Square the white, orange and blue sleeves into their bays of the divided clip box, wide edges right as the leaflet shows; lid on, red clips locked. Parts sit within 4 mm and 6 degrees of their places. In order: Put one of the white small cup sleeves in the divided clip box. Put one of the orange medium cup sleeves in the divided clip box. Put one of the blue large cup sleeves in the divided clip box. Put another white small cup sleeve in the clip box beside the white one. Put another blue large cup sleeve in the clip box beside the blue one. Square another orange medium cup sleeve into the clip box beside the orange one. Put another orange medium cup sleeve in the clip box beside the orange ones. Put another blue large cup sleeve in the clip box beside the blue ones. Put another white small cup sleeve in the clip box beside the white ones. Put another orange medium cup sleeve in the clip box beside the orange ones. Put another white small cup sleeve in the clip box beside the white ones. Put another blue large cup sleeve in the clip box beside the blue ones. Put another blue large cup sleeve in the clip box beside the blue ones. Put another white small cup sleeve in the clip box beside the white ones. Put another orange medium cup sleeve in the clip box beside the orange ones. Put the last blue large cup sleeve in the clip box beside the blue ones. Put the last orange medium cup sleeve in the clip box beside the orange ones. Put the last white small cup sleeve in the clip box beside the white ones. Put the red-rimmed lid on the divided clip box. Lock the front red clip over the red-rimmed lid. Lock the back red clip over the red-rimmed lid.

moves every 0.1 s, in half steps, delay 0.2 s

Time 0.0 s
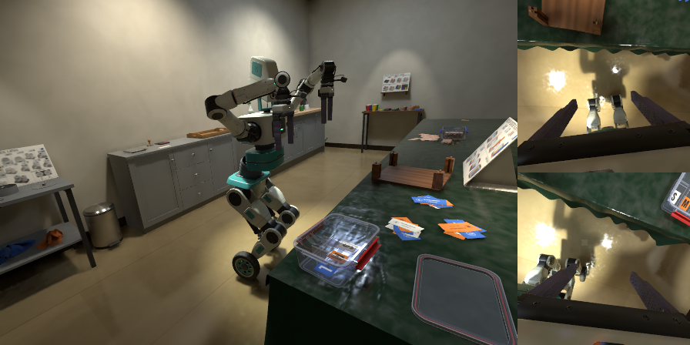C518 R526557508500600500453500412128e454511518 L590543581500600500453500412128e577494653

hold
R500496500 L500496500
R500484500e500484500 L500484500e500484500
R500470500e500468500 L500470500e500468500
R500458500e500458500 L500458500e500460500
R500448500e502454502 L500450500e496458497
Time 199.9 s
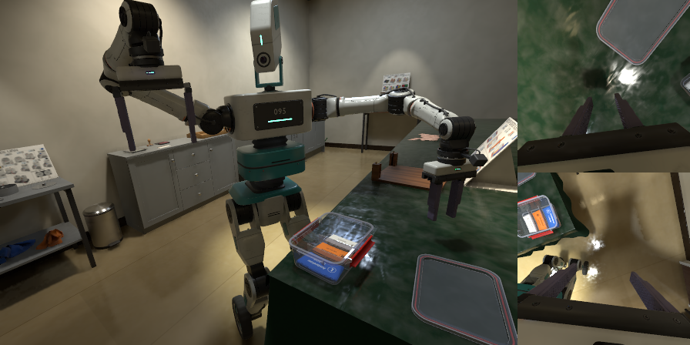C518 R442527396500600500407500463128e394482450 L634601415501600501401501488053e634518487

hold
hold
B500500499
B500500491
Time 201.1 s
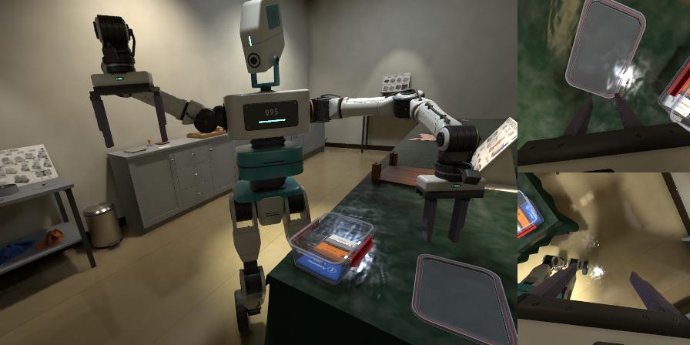C518 R412527417500600500401500489128e381482481 L606602384500600500401500517053e623519455

B500500463
B500500480
R502500498 L502502500
L504502501
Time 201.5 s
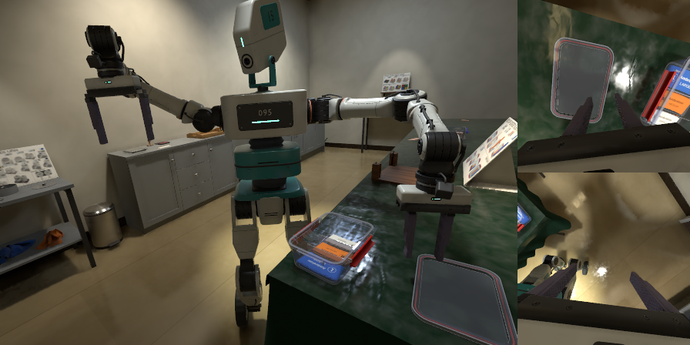C518 R402527428500600500400500500128e378482495 L591602373501600500404500528053e616519443

R502500498
hold
hold
hold
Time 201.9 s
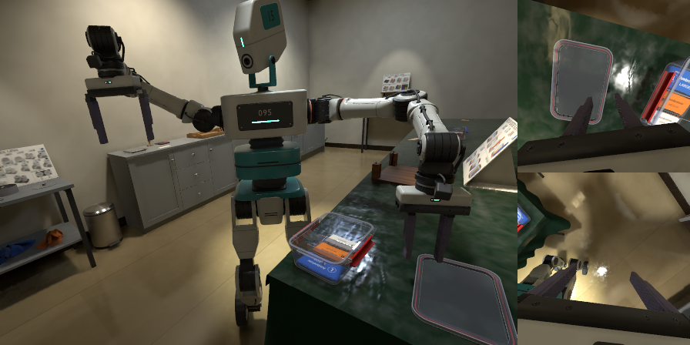C518 R402527428500600500400500500128e378482496 L591602373500600500404500529053e616519442

L498500498500522500477
L495504495500544500500
L494516497500544500500
L498526500500534500500
L500520500500520500500
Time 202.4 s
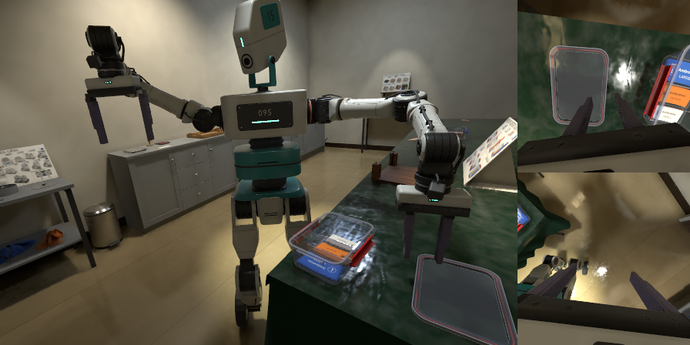C518 R402527428500600500400500500128e378482496 L590603373500600500412500548038e615520442

hold
hold
hold
hold
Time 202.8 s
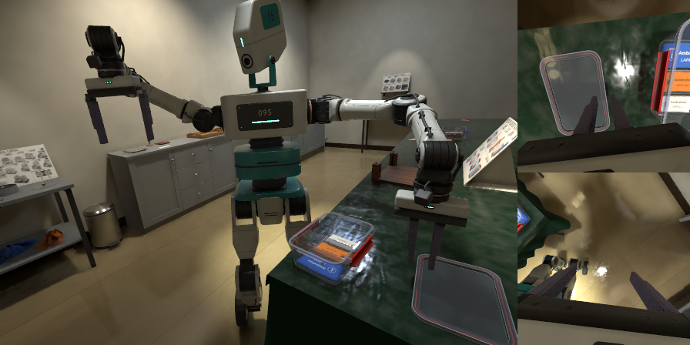C518 R402527428500600500400500500128e378482496 L590607373500600500419500558030e615522442

L500532498
L500562498
L498560500
L500538498e493510497
L500518500
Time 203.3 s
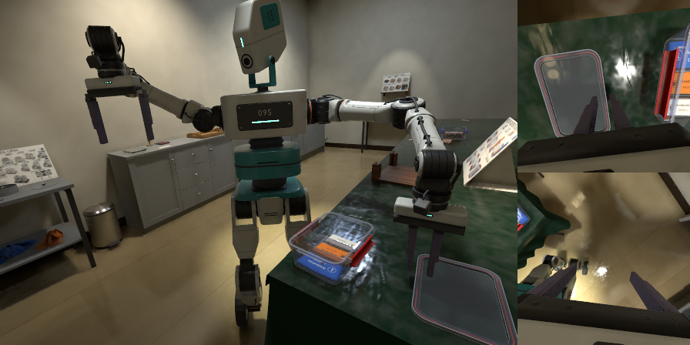C518 R402527428500600500400500500128e378482496 L590613373500600500419500558030e614525441

hold
hold
L500500500500500500470
hold
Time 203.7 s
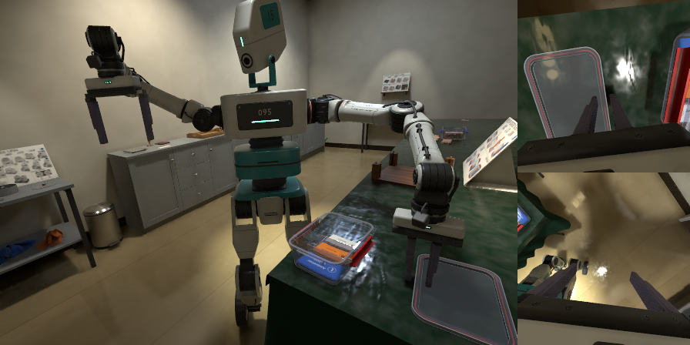C518 R402527428500600500400500500128e378482496 L590618373500600500419500558030e613527440

hold
hold
hold
hold
hold
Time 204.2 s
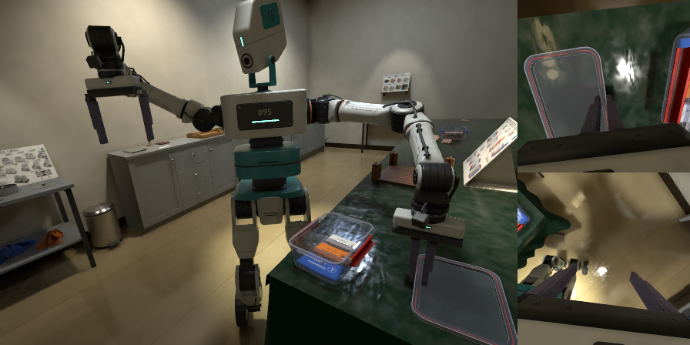C518 R402527428500600500400500500128e378482496 L590618373500600500419500558013e613527440

hold
L500486500
L495466503
L479438516500502500500
L455416532500506500500
L434408548500508500500
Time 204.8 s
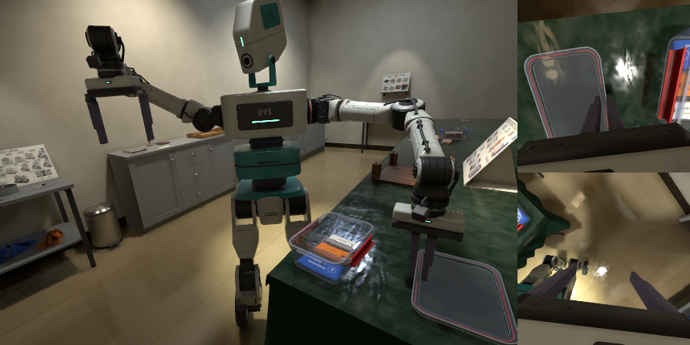C518 R402527428500600500400500500128e378482496 L588611374500600500419500559013e615523441

L415412561502508500500e510452512
L403422571502506500500e499454504
L398434576504506501500e492462499
L393446579504508501500
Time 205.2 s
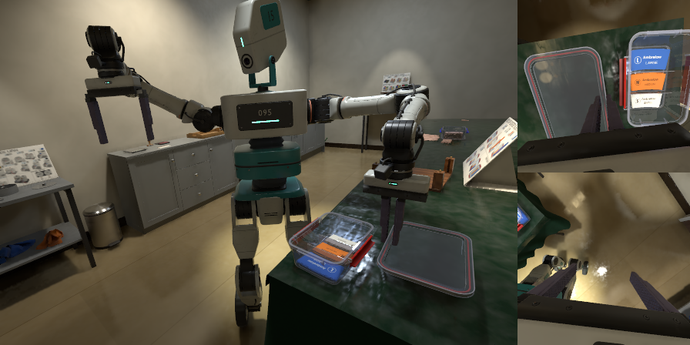C518 R402527428500600500400500500128e378482496 L573594384500600499422501562013e618516444

L389458581502508500500
L386472584502508500500
L389488583502508500500e453480469
L410506566502506502500e453488471
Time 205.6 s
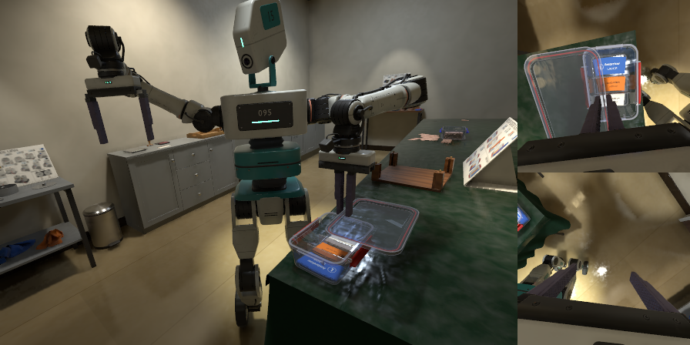C518 R402527428500600500400500500128e378482496 L547582404501600499426501567013e612508441

L436518547502504502500
L467516526
L488506508
hold
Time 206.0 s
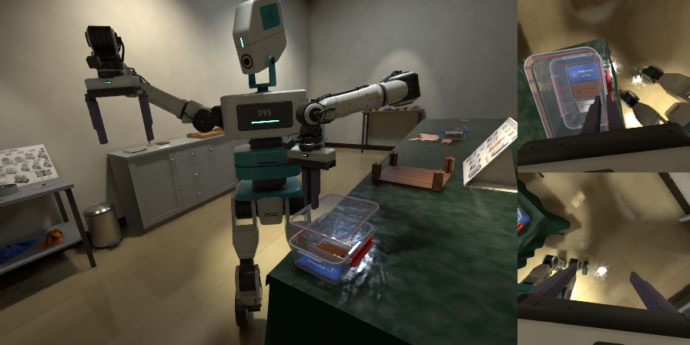C518 R402527428500600500400500500128e378482496 L533584415500600500428500569013e605506436

hold
L500500500
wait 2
L500546500
L500588500
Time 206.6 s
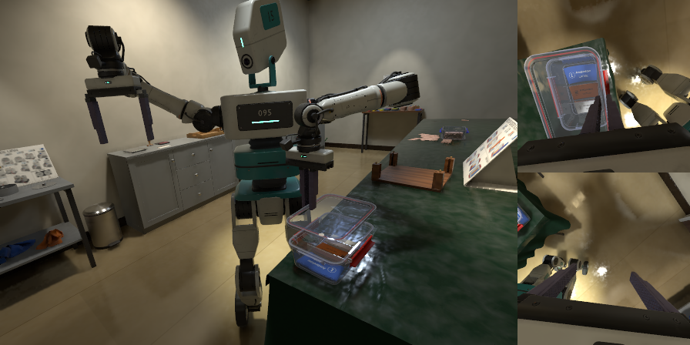C518 R402527428500600500400500500128e378482496 L532585415500600500428500569013e604507436

L500574500500502500500
L500536500
L500514500
L500510500
